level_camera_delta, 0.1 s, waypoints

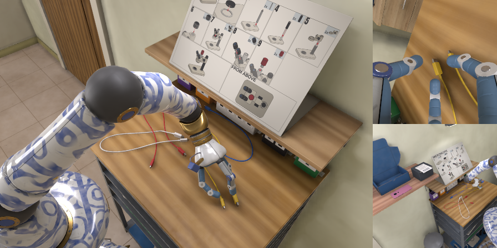R 112 739 414, 43 68 -60, -41 74 54, 42, tips 0 -29 146, 25 15 146, -25 15 146. Camera 1655, 0 75 67, 100 0 0

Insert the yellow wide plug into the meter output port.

R516509501499500500483t500507498i491495497m509495497
